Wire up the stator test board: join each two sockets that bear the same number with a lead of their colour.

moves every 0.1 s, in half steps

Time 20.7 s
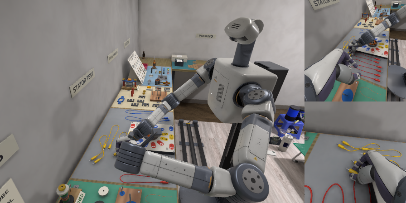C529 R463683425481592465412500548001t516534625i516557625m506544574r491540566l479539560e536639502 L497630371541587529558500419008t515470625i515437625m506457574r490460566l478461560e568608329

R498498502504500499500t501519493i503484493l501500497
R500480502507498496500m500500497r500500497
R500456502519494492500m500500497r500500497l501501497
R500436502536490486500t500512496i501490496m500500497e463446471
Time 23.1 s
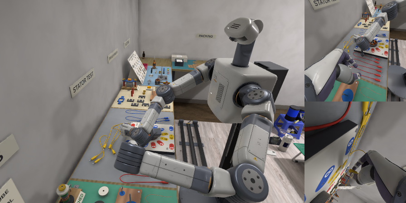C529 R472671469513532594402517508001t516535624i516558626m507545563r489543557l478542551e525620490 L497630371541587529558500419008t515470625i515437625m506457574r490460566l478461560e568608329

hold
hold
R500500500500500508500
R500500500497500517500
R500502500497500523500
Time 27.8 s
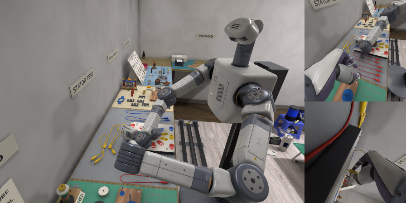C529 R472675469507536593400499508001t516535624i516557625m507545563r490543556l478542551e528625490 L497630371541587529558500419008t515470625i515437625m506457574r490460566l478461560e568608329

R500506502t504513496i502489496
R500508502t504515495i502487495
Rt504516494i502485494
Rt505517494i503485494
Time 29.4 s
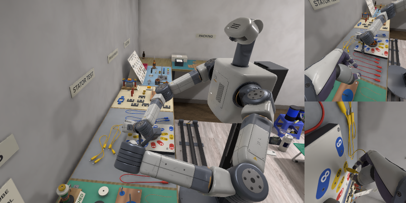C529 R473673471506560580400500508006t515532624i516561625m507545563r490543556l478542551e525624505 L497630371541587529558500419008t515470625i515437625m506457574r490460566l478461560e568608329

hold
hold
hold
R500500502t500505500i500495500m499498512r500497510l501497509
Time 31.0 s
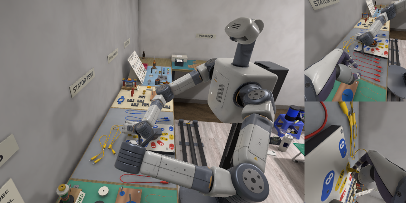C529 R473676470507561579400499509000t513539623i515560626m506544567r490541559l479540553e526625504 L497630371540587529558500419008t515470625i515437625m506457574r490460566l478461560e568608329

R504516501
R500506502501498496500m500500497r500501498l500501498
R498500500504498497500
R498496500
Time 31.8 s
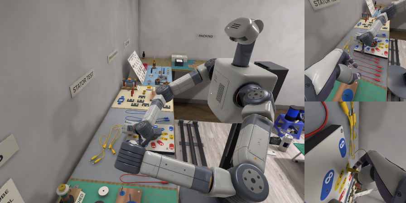C529 R473675470506560579400500508000t514538623i515560626m507545563r490543556l478542551e526625504 L497630371540587529558500419008t515470625i515437625m506457574r490460566l478461560e568608329

Rt501497500i500503500l500499500
R498498500502500500500t500496499i499505499
Rt500494500m500500502r500498503l501499503
Rt501494501i500502500m500500507r500499506
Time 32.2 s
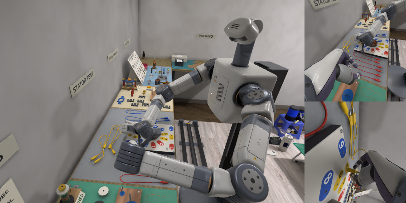C529 R473675470507560580400500508007t514532623i515565625m507544565r490540558l478540553e525625504 L497630371541587529558500419008t515470625i515437625m506457574r490460566l478461560e568608329

Rt501496501i500499500
R500494492r500499503l501499505
R498484480m499500502r500500502
R497466468492498500500m499500502r500500502
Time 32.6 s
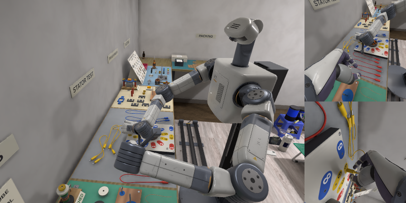C529 R472673468507560580400500508009t515530624i515564625m506544571r490540563l479539558e525625502 L497630371541587529558500419008t515470625i515437625m506457574r490460566l478461560e568608329

R497446468481496498500m500500502r500500502l500500502
R497430474466492495500m500500502r500500502e482470539
R496422489453490491500m500500502
R486422491445488491500
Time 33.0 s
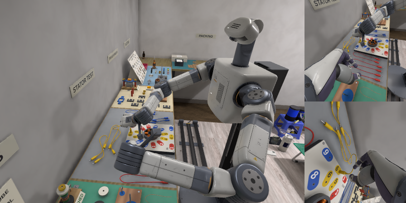C529 R472660463505577563400505502009t515530624i515564625m506543574r490540566l479539559e522620508 L497630371541587529558500419008t515470625i515437625m506457574r490460566l478461560e568608329

R474434481441486490500
R460450466441486490500
R452470455443486490500
R447484450441486490500
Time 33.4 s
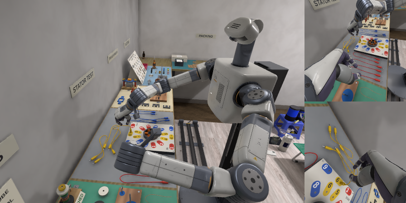C529 R464652454507596529401510489009t515530624i515564625m506543574r490540566l479539559e522618516 L497630371541587529558500419008t515470625i515437625m506457574r490460566l478461560e568608329

R445498452441486492500
R447512454441488492500e508516509
R450526455441488490500
R456544458441486490500
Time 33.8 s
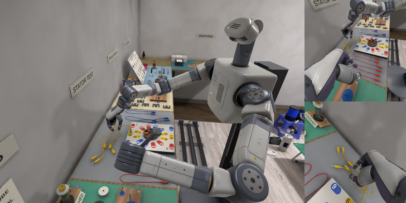C529 R454654444512599490403510476009t515530624i515564625m506543574r490540566l479539559e523621517 L497630371541587529558500419008t515470625i515437625m506457574r490460566l478461560e568608329

R466560466441486490500
R479576476439486492500
R487582486439488492500
R494586493447490493500
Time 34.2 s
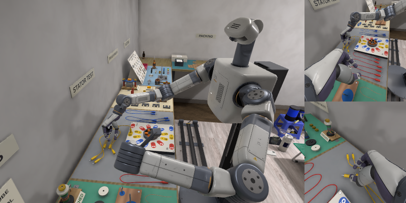C529 R450667438520587454407503464009t515530624i515564625m506543574r490540566l479539559e529630517 L497630371541587529558500419008t515470625i515437625m506457574r490460566l478461560e568608329

R497582495462492494500
R500564492477496497500
R501534496
R502510498
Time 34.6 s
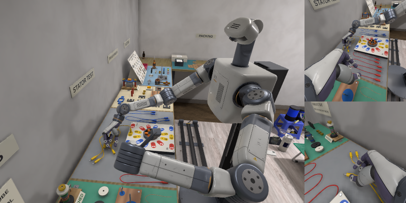C529 R450677436524579443408500462009t515530624i515564625m506543574r490540566l479539559e532636514 L497630371541587529558500419008t515470625i515437625m506457574r490460566l478461560e568608329

hold
hold
R504518489
R508534480500498500500
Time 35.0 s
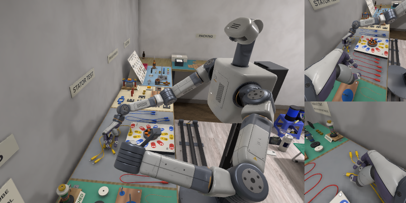C529 R450678436523579443408500462009t515530624i515564625m506543574r490540566l479539559e532636513 L497630371541587529558500419008t515470625i515437625m506457574r490460566l478461560e568608329

R510540479
R506530489t500504500i501495500
R505520497
R506512501i501495500
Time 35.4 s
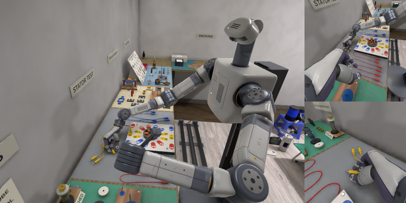C529 R451684433524579443408500461004t516533624i516560626m506543574r490540566l479539559e533637510 L497630371541587529558500418008t515470625i515437625m506457574r490460566l478461560e568608329

Rt499503500i500495500
Rt499503500i500499500
Rt499499500i500498499
Rt500506498i501492497m500500499r500501499l500500499
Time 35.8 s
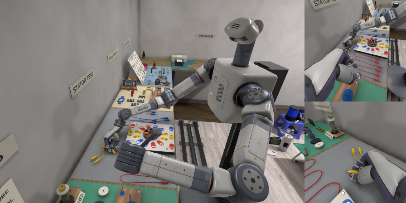C529 R452684434524579443408500461002t516534624i516559626m506544574r490540566l479539559e534637510 L497630371541587529558500419008t515470625i515437625m506457574r490460566l478461560e568608329

Rt500512496i502486495m500500497r500500497l500500497
R500496500502500502500t500516495i502484494l501500497
R500478498503498504500m500500497r500500497
R500454498505492513500t500514496i502488496m500500497r500500497l501501497
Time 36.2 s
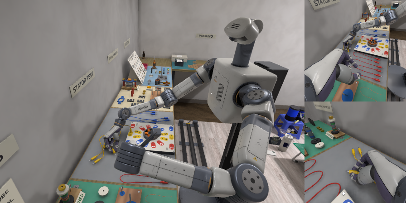C529 R452681433523580444408499460000t516535624i516556625m506544571r490540562l479539556e534637511 L497630371541587529558500419008t515470625i515437625m506457574r490460566l478461560e568608329

R504434499508480529500t500508498i501493498m500500497
R509422502511472543500t500506498i501494498m500500497r500500497
R513416503514468548500m500500497r500500497l500500498
R518416508515468550500m500500497e497490552
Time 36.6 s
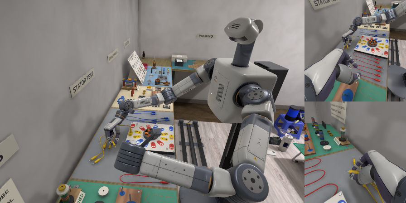C529 R453669434511588453418481446001t515534624i516557625m506544568r491540559l479540554e534637518 L497630371541587529558500419008t515470625i515437625m506457574r490460566l478461560e568608329

R526420515515468550500m500500497r499501498l500501498e500490559
R540432524513466550500t501508498i501493498m500500497
R552444534513466550500t501510497i501491497l500501499
R562462544515466550500t501511496i502490496m500501498r500501499l500501499
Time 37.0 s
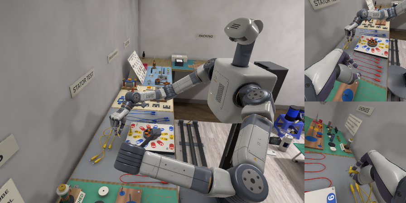C529 R459655439489592462442463427001t516535624i516557625m506544564r490541557l479541552e535636530 L497630371541587529558500419008t515470625i515437625m506457574r490460566l478461560e568608329

R568476549515468550500t501513496i502488496
R570486553514466548500t501514495i502486495r500501499l500501499
R570492553514466548500t501516494i502485494r500501499
R569494555514466548500i503485494r500502499
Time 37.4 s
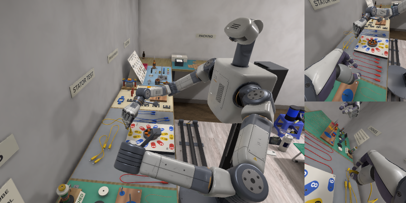C529 R471651449466588466474457414000t516535624i516556625m506545563r490542556l478542551e544636547 L497630371541587529558500419008t515470625i515437625m506457574r490460566l478461560e568608329

R570498553515468550500i503484494
R569504555515468550500
R568516553515466550500
R555534548514466548500
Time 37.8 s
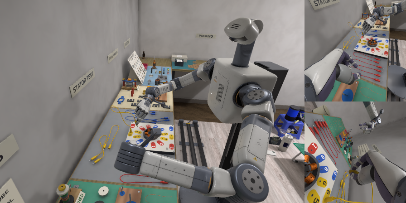C529 R486652460443574464512464407000t516536624i517556625m506545563r490543556l478542551e555633564 L497630371541587529558500419008t515470625i515437625m506457574r490460566l478461560e568608329

R540560534515466550500
R521576520514470546500
R504578507511474541500t501511497i501489496
R496568501509480531500t501506499i500493498
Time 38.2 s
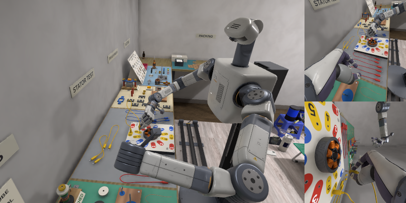C529 R489665464431558457538479410001t516535624i516557625m506545563r490543556l478542551e562633569 L497630371541587529558500419008t515470625i515437625m506457574r490460566l478461560e568608329

R493554497
R496534499t501507498
R498516498r500500501l500500501
hold
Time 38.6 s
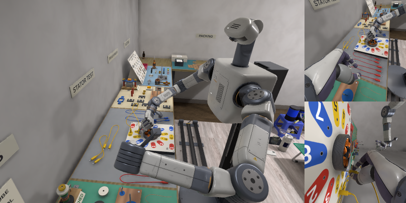C529 R488671463430556456542482411001t516535624i516557626m506545563r490543556l478542551e564637566 L497630371541587529558500419008t515470625i515437625m506457574r490460566l478461560e568608329

hold
hold
R500502500502500500500
R500506498510498498500
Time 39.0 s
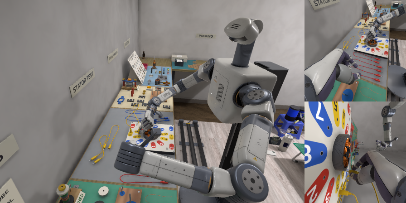C529 R488671463430556456542483411001t516535624i516557626m506545563r490543557l478542552e564637566 L497630371541587529558500419008t515470625i515437625m506457574r490460566l478461560e568608329

R499510496516498497500
R497510496514498497500
R500510498
R500510500
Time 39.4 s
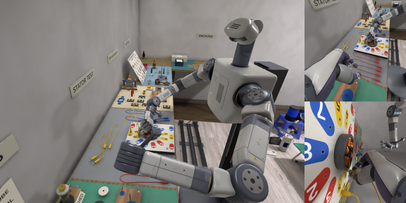C529 R488673463431560460543489410001t516535624i516557626m506545563r490543557l478542552e560635565 L497630371541587529558500419008t515470625i515437625m506457574r490460566l478461560e568608329

R500508502
R500506500
R498506500502500500500
R498508500
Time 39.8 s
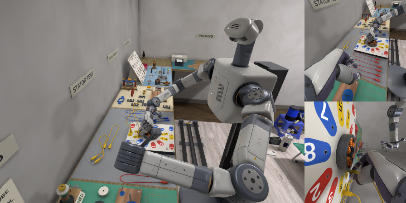C529 R488674463431560460543489410001t515535624i516557626m506545563r490543557l478542552e561636565 L497630371541587529558500419008t515470625i515437625m506457574r490460566l478461560e568608329

R498508500t501508497i501492497
R500510500t502510497i502490496
Rt502511497i502488496r500500499
R500510500t502512496i502486495l501500499
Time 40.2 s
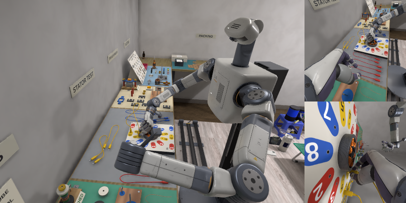C529 R488675463431561460543490410000t515536624i516557626m506545563r490543556l478542552e561636565 L497630371541587529558500419008t515470625i515437625m506457574r490460566l478461560e568608329

R498508500t502510497i502489496
Rt501503499i501496499l500499500
Rt500499500i500501500r500500501l499500501
R500506500t500496500i500503500
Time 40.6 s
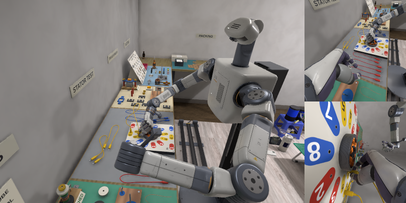C529 R488675463431561460543490410002t515535624i516558626m506545563r490543556l478542551e561636565 L497630371541587529558500419008t515470625i515437625m506457574r490460566l478461560e568608329

Rt500497500
hold
Rt500501500i499502500m500500502r500499501l501500501
Rt500500501i499502500m500501504r500498504l500500502
R500498498502500500500m500499506r500500504l501499503
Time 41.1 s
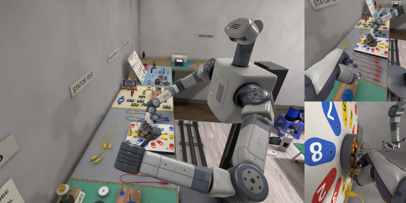C529 R488676463431561460543490410005t515533624i515561626m506545565r490542558l478542553e561637565 L497630371541587529558500419008t515470625i515437625m506457574r490460566l478461560e568608329

R497488495514500497500t500499500m500497506r500500504l501496504
R492480493525498495500m500499506r499500503l501497504e456468497
R491480496522500497500m500500505e460470496
R496494499512500498500m500500502r500500502e483486497
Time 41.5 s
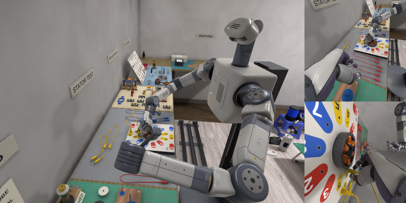C529 R487674463433566467543498410006t515532624i515562626m507543571r490542562l478539557e555632564 L497630371541587529558500418008t515470625i515437625m506457574r490460566l478461560e568608329

Rm500500502r500500502l501500502
hold
R500500502r500499501
Rt500503500i500495500r500499502
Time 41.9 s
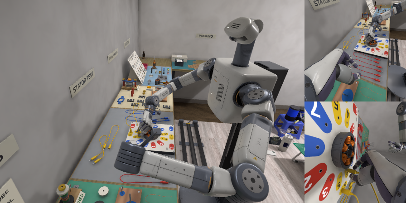C529 R487674463433567469543500410006t515532624i515562626m507543574r490542565l479539559e554632564 L497630371541587529558500419008t515470625i515437625m506457574r490460566l478461560e568608329

Rt500504500i501494500
Ri501494500r500499501
Ri501495498
Rt502518494i504480492m500500498r500500498l500501499
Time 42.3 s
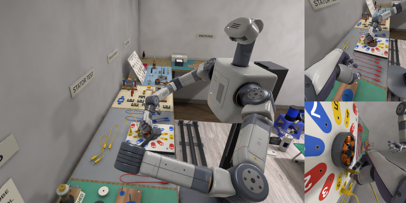C529 R487673463433567469543500410002t515533625i516558626m507543574r490540566l479539559e554632564 L497630371541587529558500419008t515470625i515437625m506457574r490460566l478461560e568608329

Rt504532485i506468483m500500497r500500497l500500497
Rt505538479i507464478m500500497l501500497
R498508502t505536480i505463477m500500497r500500497l501500497
R499514506502502500500t505536480i507462477m500500497r500500497l501501497
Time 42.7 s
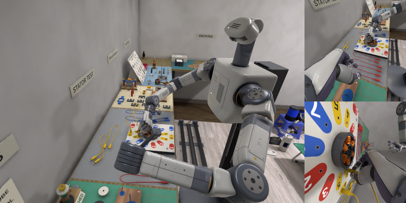C529 R487674463433567468543500410000t514536623i516557625m507544571r490540563l479539556e555632564 L497630371541587529558500419008t515470625i515437625m506457574r490460566l478461560e568608329

R498522509504502497500t506536481m500500497
R498530509m500500497r500500497l500500498
R495532507504500497500m500500497l500500498
hold
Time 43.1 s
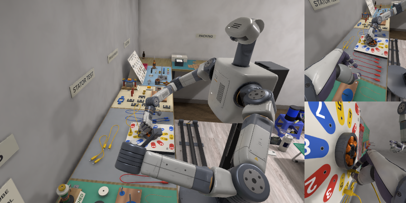C529 R487676463433568469542500409000t513537623i516558626m507544567r490540560l479539553e555632564 L497630371540587529558500419008t515470625i515437625m506457574r490460566l478461560e568608329

R497516505m500500497r500501497l500501498
R498508502502500500500
R498500500500500500500
R500494500498500500500t506535481m500501498r500501499l500501499
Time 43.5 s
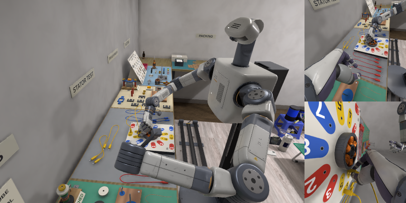C529 R487675463433567469542500409000t514537623i516558626m507544564r490541557l479540551e555633564 L497630371541587529558500419008t515470625i515437625m506457574r490460566l478461560e568608329

R500500500500500500500
R499508504502500500500t505531485i507466482
R499506504t502514495i503485494m500500501
R502498502500500500500t500499500i500501500m500499501r500499500l500499501
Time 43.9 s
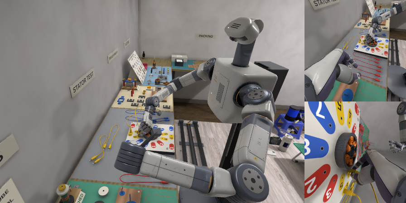C529 R487675463433567469543500409000t514537623i516558626m507545563r490542557l478541551e555632564 L497630371540587529558500419008t515470625i515437625m506457574r490460566l478461560e568608329

R502496500t501497500i500502500
Rt500495500i499504500
Rt500495500i499505499m500500502r500500503l500500502
Rm500497504r500499504l501499505
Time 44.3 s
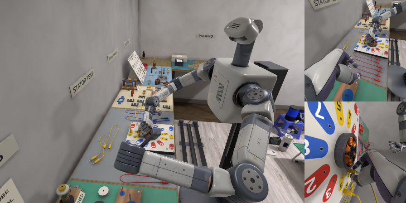C529 R487675463433567469543500409005t514533623i516561626m507544564r490541557l478540552e555632564 L497630371541587529558500419008t515470625i515437625m506457574r490460566l478461560e568608329

Rt501498501i500502500m499499507r500499507
R504496501m499501505
R516484507i500499500m500501503r500501503l500500502
R527466513497504496500m500500502r500500502l500500502
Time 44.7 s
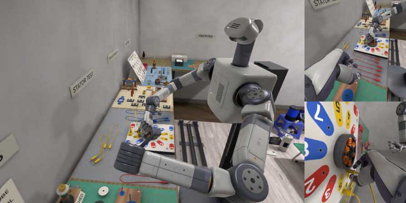C529 R488674463433567469543500409009t515530624i516565626m506543571r491540564l479539557e556632565 L497630371541587529558500419008t515470625i515437625m506457574r490460566l478461560e568608329

R530446514492514489500m500500502
R522432510483528479500m500500502r499500502l500500502
R511424506475538470500m500500502
R496422499470544465500m500501502
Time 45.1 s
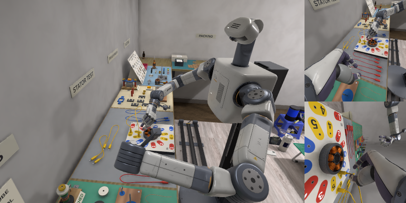C529 R493664466436571472531490405009t515530624i515564625m506543573r490540566l478539559e559629570 L497630371541587529558500419008t515470625i515437625m506457574r490460566l478461560e568608329

R480424494470546463500
R465432487469546461500
R447446483469546461500
R434464477470546463500
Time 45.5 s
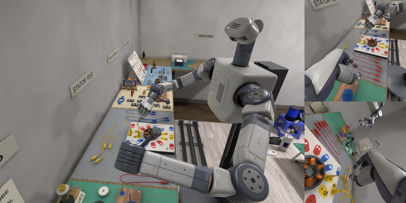C529 R489650464447580474496467406009t515530624i515564625m506544574r490540566l478539559e558634565 L497630371541587529558500419008t515470625i515437625m506457574r490460566l478461560e568608329

R427478475470548463500
R425488475470548463500
R423494475470548463500
R423498475470546463500
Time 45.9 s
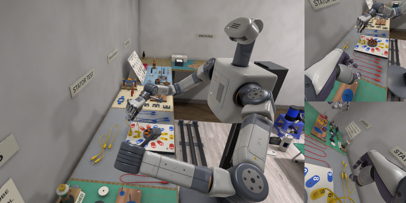C529 R473646459461587471454454424009t515530624i515564625m506544574r490540566l478539559e553642551 L497630371541587529558500418008t515470625i515437625m506457574r490460566l478461560e568608329

R421502476470546463500
R423510475472546463500
R427518475472546465500
R431530476472548463500
